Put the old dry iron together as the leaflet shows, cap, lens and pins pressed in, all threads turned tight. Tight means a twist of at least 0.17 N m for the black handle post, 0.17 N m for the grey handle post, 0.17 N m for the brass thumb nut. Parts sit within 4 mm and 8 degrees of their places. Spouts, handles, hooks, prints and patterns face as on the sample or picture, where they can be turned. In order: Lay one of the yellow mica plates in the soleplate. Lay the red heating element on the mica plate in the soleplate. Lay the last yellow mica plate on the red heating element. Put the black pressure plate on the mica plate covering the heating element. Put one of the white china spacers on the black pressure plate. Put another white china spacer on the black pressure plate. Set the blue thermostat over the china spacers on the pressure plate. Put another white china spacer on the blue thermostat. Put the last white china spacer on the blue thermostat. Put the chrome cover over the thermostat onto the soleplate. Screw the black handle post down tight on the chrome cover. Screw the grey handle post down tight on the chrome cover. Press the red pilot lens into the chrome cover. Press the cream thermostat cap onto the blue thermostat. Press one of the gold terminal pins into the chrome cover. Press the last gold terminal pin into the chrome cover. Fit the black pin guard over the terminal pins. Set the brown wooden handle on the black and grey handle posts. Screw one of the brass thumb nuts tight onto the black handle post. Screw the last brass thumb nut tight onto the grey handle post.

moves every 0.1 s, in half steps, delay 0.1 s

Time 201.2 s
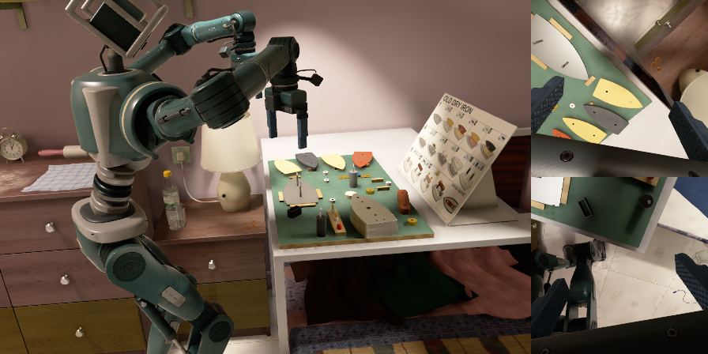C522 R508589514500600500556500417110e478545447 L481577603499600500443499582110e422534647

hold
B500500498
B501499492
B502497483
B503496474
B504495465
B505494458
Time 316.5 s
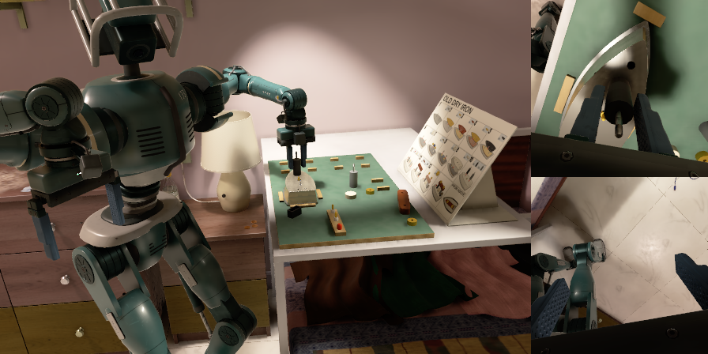C522 R425589404500600500445500417110e351545407 L516633586499600501594501535031e467570642

hold
L500500500500500500484
hold
hold
hold
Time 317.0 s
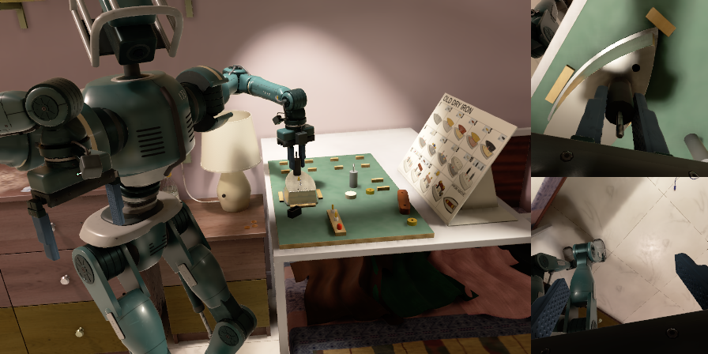C522 R425589404500600500445500417110e351545407 L516633586499600501589500545025e467570642

hold
hold
L500500500500544500500e501504499
L500500500500588500500
L500500500500606500500e500500500
L501500501500606500500
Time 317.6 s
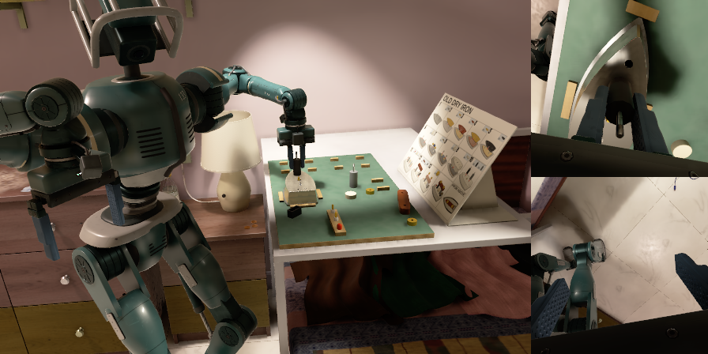C522 R425589404500600500445500417110e351545407 L515633586499600501600501506024e467570642

L503500500500606500500e504496498
L503500500500606500500
L503500500500606500500e500500500
L503500500500606500500
L503500500500608500500
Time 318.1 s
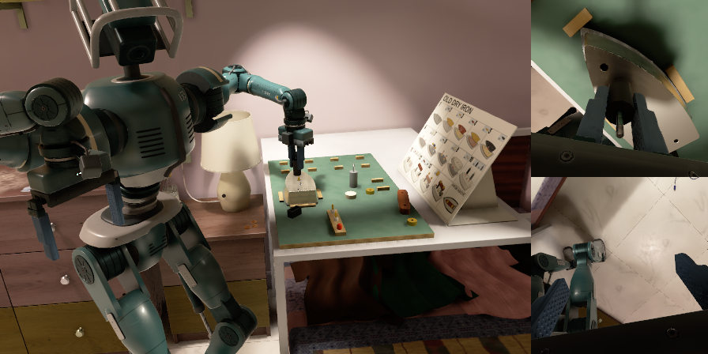C522 R425589404500600500445500417110e351545407 L515633586499600501560501420024e467569642

L503500500500608500500e504496501
L503500500500606500500
L504500498500606500500e504500501
L504500498500606500500
L504500498500606500500e504500501
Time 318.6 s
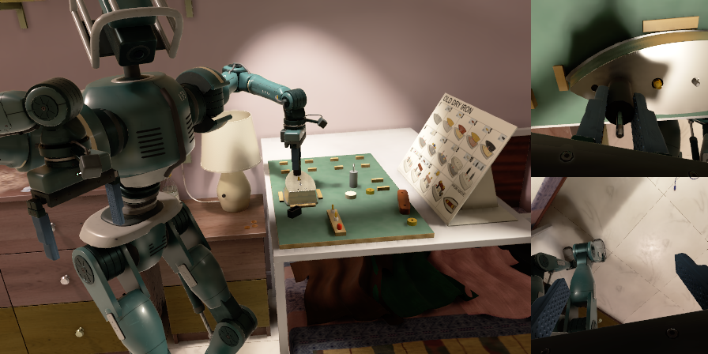C522 R425588404500600500445500417110e351545407 L515633586499600501457500410024e467568642

L503500497500606500500
L503500497500606500500
L503500497500606500500e501498501
L503500497500608500500
L503500497500608500500
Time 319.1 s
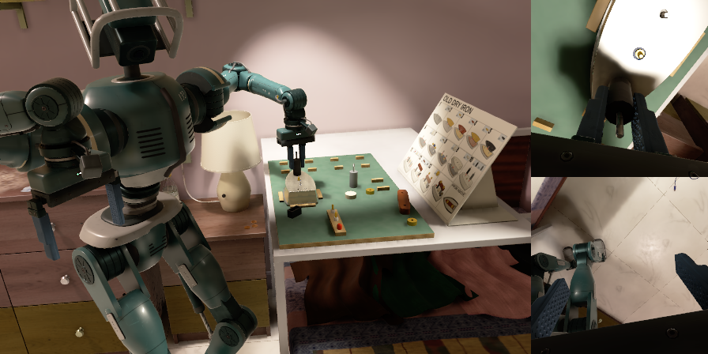C522 R425589404500600500445500417110e351545407 L515633586499600501403499477024e467567642

L503500497500606500500e504502501
L501500496500606500500
L501500496500606500500
L501500496500606500500e503498500
L500500497500606500500
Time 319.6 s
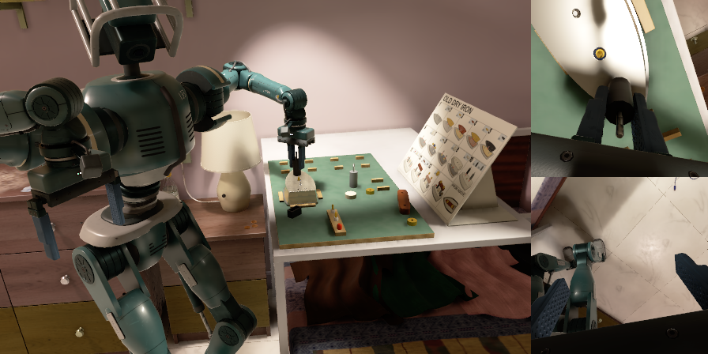C522 R425589404500600500445500417110e351545407 L516633586499600501427498568024e468566641

L500500497500608500500
L500500497500608500500e504498498
L500500497500606500500
L500500497500606500500e499502501
L500500497500606500500
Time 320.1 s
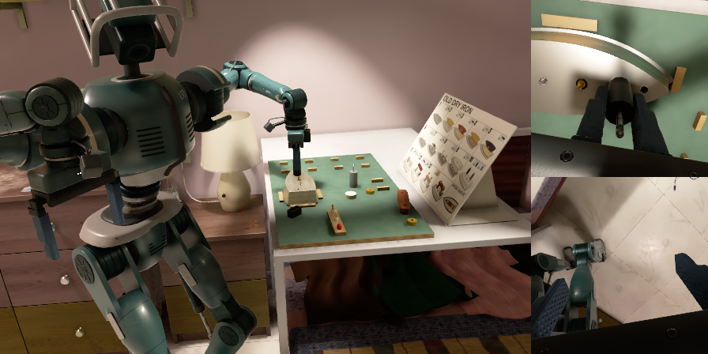C522 R425588404500600500445500417110e351545407 L516633586499600501517499599024e468566641

L501500499500598500500
L500500500500562500500
L500500500500524500500
hold
hold
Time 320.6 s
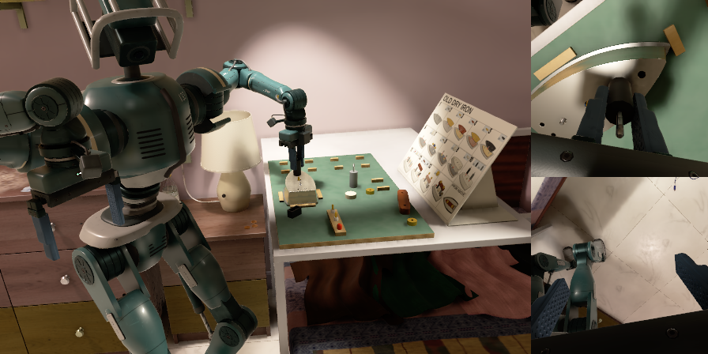C522 R425588404500600500445500417110e351545407 L516633586499600501568500573024e468565641

L500500500500500500510
L500500500500500500507
hold
hold
L500500500500492500500
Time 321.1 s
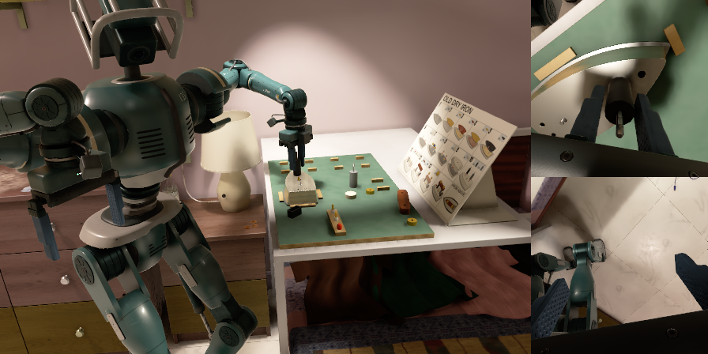C522 R425589404500600500445500417110e351545407 L516633586499600501568500573031e468565641

L500500500500456500500e499506501
L500500500500416500500
L500500500500398500500
L500500500500394500500e500506500
L500500500500394500500
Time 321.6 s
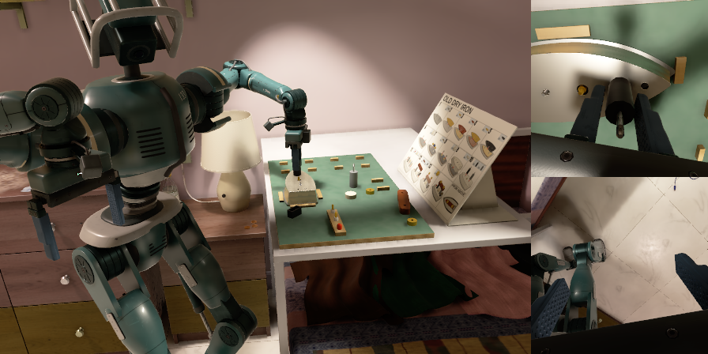C522 R425589404500600500445500417110e351545407 L516633586499600501514499599031e468565641

L500500500500394500500
L500500500500394500500e499504501
L500500500500394500500
L500500500500392500500
L501500499500394500500e501506501
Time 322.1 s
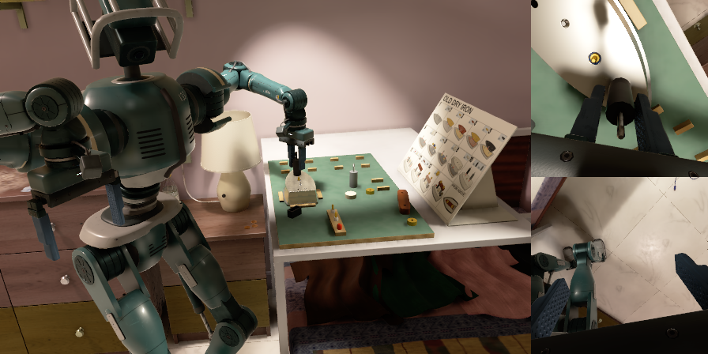C522 R425589404500600500445500417110e351545407 L516633586499600501425498566031e468566641

L501500499500394500500
L500500500499394499500
L499500501500394500500e496506502
L500500500500394500500
L501500499500394500500
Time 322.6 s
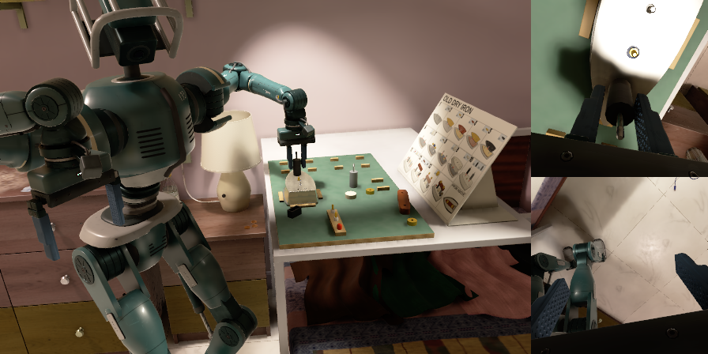C522 R425589404500600500445500417110e351545407 L516633586499600501404499474031e468567641

L500500500500394500500e501506501
L500500500500394500500
L500500500500394500500
L500500500500394500500e501502501
L500500500500394500500
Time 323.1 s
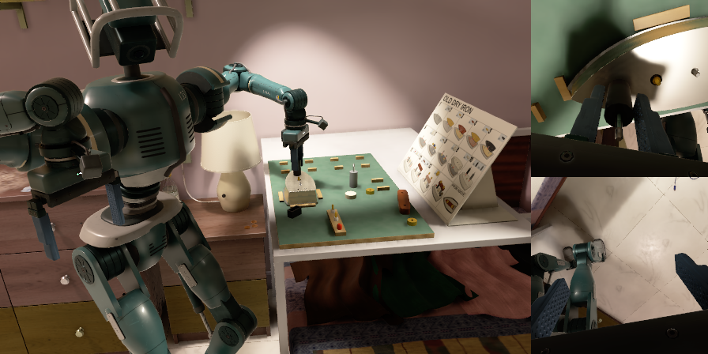C522 R425589404500600500445500417110e351545407 L516633586499600501469500405031e468568641

L500500500500392500500e499506501
L500500500500394500500
L500500500500394500500e500506500
L500500500500394500500
Re499500499 L499500499500394500500e500508500
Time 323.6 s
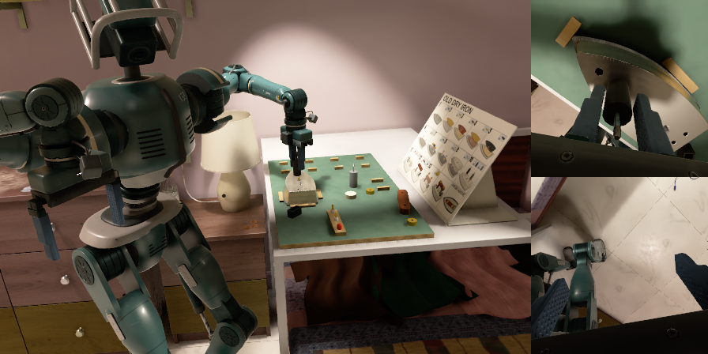C522 R425589404500600500445500417110e351545407 L516633586499600500562501422031e467569642

L500500500500394500500
L500500500500394500500
L500500500500394503500e499508501
L500500500499394501500
L501500501500400500500
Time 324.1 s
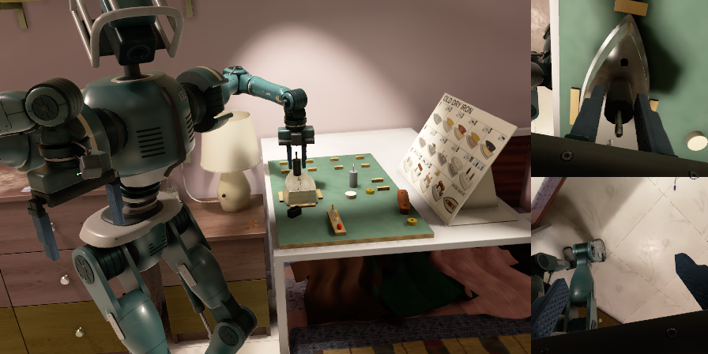C522 R425588404500600500445500417110e351545407 L516633585499600500600501509031e467570642

L500500500500438500500
L499500499500478500500
hold
L500500500500500500484
hold
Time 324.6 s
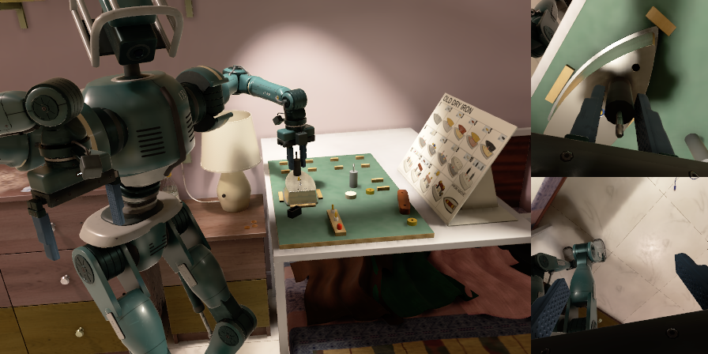C522 R425589404500600500445500417110e351545407 L516633586499600500589501545031e467570642

hold
hold
hold
hold
L501500501500542500500e501506499
L501500501500584500500
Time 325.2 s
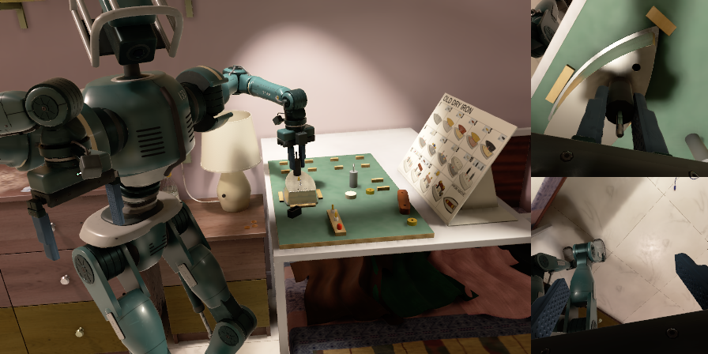C522 R425589404500600500445500417110e351545407 L516633585499600500591501542024e467570642

L501500501500602500500
L501500501501604499500e500496500
L503500500501604499500
L503500500500604500500
L504500501500604500500e504496498
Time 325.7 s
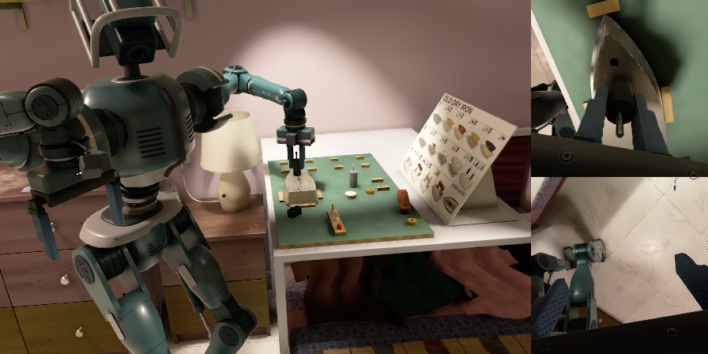C522 R425588404500600500445500417110e351545407 L515633585498600500588502452024e467570642

L504500501500604500500
L504500501500602500500e501500499
L506500500499602499500
L506500500499604499500
L504500498499604499500e503498500
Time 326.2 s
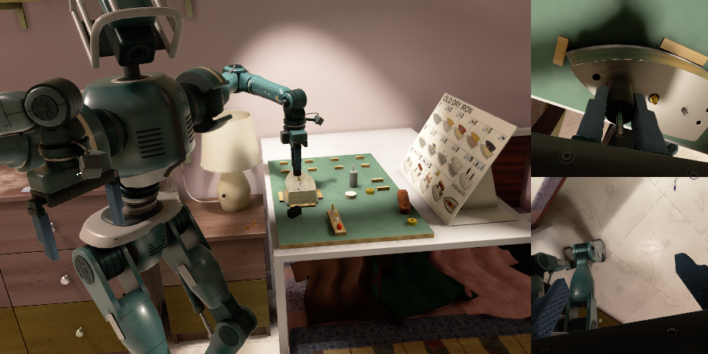C522 R425588404500600500445500417110e351545407 L515633586498600501512501401024e467569642

L506500497499604499500
L506500497499606499500e503500500
L506500497499606499500
L506500497499608499500e503502500
L503500497500610500500
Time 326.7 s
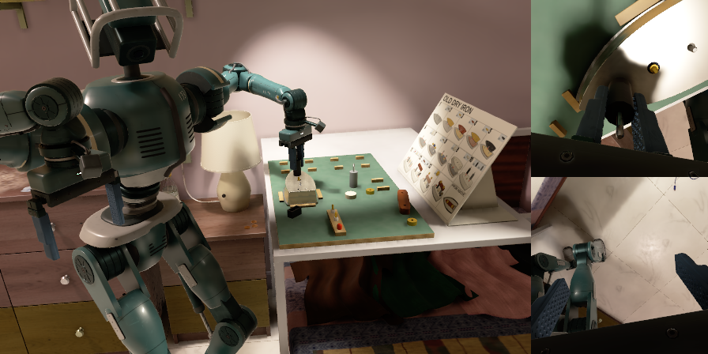C522 R425588404500600500445500417110e351545407 L516634586499600501427500432025e468568642

L500500500500608500500
L501500501500608500500e499496501
L501500501500608500500
L501500501500608500500
L503500500500608500500e503498500
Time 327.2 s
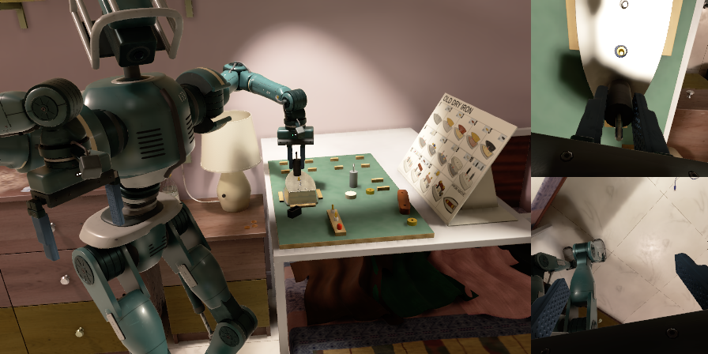C522 R425589404500600500445500417110e351546407 L515633585499600501402499521025e468567641

L504500501500608500500
L503502500500604500500
L504502498500566500500
L503500497500528500500
hold
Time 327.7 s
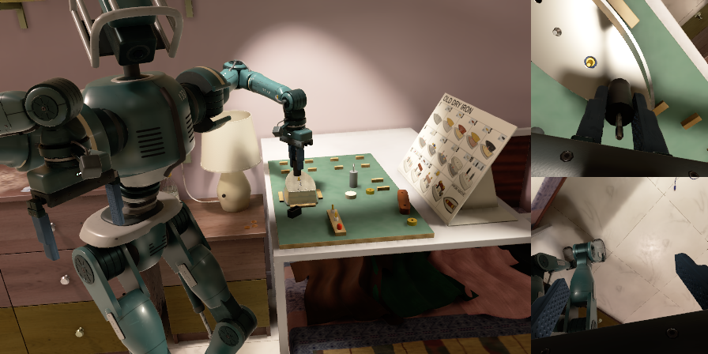C522 R425589404500600500445500417110e351545407 L515634586499600501442499582025e468566641

hold
L503500497500504500510
L503500497500504500508
hold
hold
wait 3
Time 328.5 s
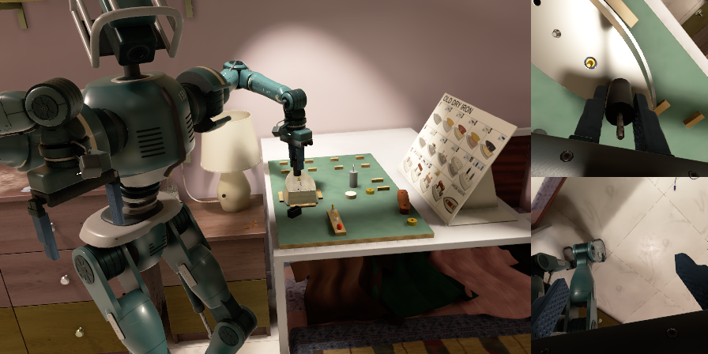C522 R425588404500600500445500417110e351545407 L516634585499600501444499583031e468566641

hold
hold
L499490501e497508500
L499478501
L500458500
L500442500500498500500
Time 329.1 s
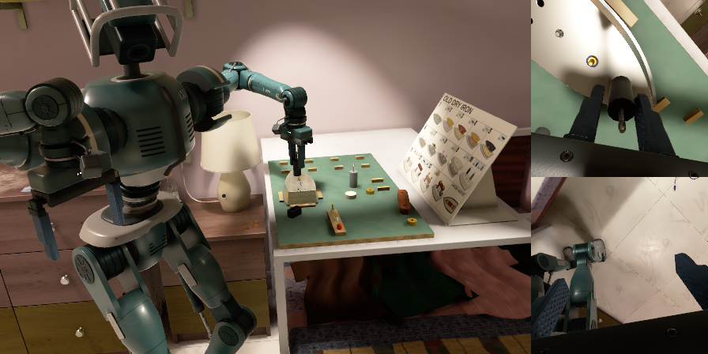C522 R425588404500600500445500417110e351545407 L516631586499600501445499583032e468567641

L506434500500494500500
L520434499500488500500
L548452498500478500500e548508487
L575472496500468500507
L590488494500464500500
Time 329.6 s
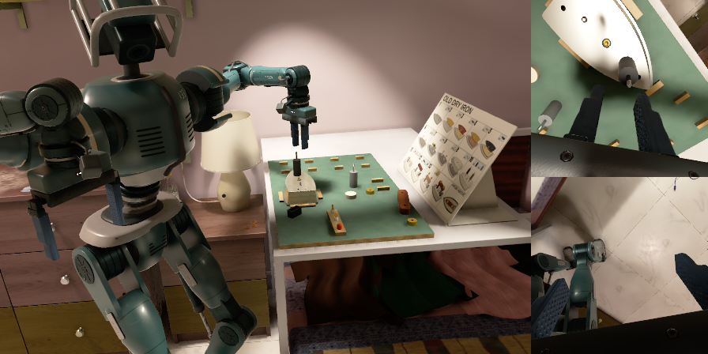C522 R425589404500600500445500417110e351545407 L521615585499600501437499578032e472567641

L592498492500464500500
L592504492500466500500
L592508492500466500500
L590520494501466499500
L583532495501466499500
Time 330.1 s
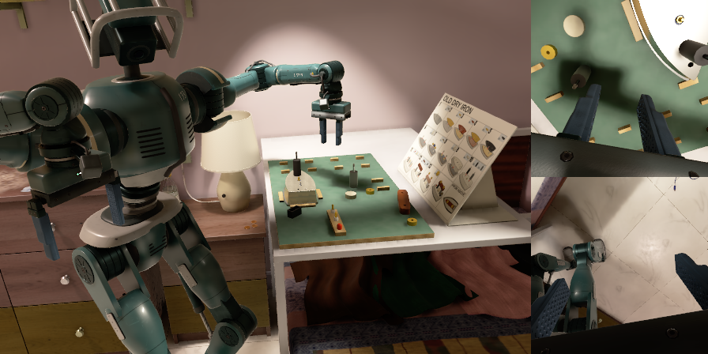C522 R425588404500600500445500417110e351545407 L545615583498600501415498553039e491567633

L564548496501468499500
L544556497501472499500
L524548500500480497500
L508532500500488497500
L501516501
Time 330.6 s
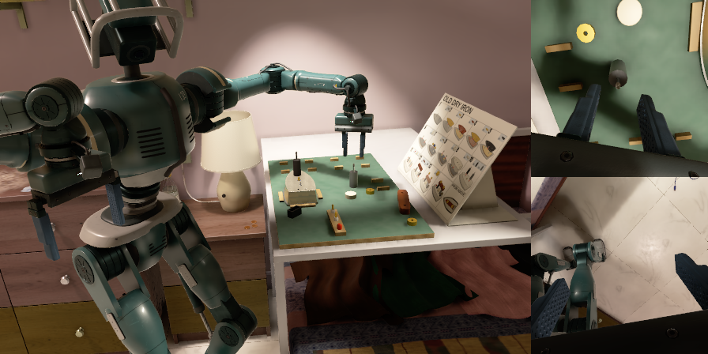C522 R425589404500600500445500417110e351545407 L560626582499600501404498529039e501569627

L499504501500498500500
hold
L500500500
L500500500500498500500
L500504500500488500500
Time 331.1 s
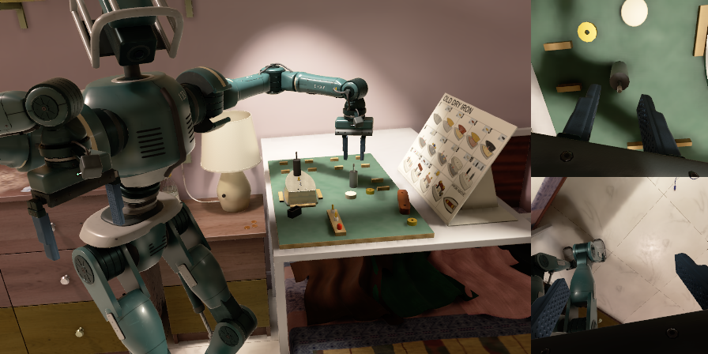C522 R425589404500600500445500417110e351545407 L560628583499600501404499526039e501569627

L500508500500474500500
L500512500500466500500
L500514500500464500500
L501514501500468500500
L501516501500476500500
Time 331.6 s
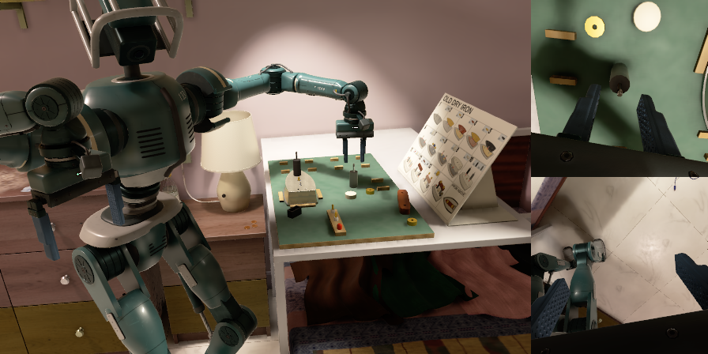C522 R425589404500600500445500417110e351545407 L560630583499600501400499503039e501569627

L500528500500486500500
L499540499
L500548500
L500548500
L500538500
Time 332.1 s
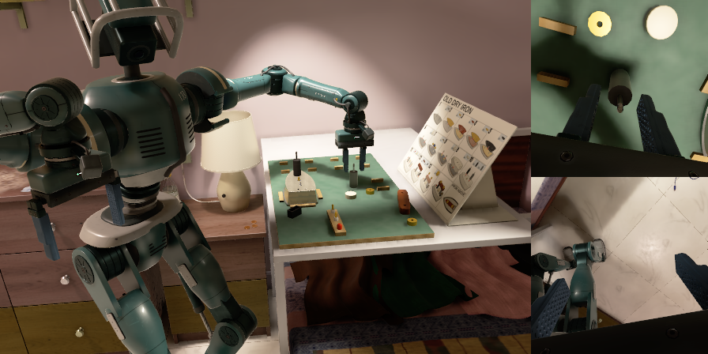C522 R425589404500600500445500417110e351545407 L560639583499600501400499491039e502570626

L500522500
L500510500
hold
hold
hold
